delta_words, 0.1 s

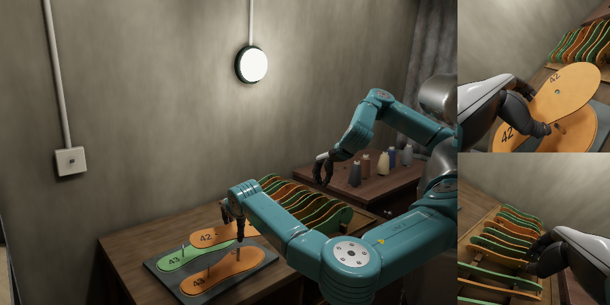R 327 438 1034, -8 100 -2, -36 -1 93, 13, tips 15 33 124, 24 61 126, 6 61 125. L 17 492 822, 2 98 22, 39 20 -90, 63, tips 15 -5 124, 24 -86 126, 6 -81 125. Base. Camera 614, 0 30 95, 100 0 0

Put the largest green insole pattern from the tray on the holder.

R right 32 down 24 away 5 tipaway 12 ccw 11 tipright 3 open 1t500500500i500500500m500501500 L left 22 down 28 near 39 tipnear 9 ccw 12 tipright 2 close 14t502485500i499507500m500508498 B500500500
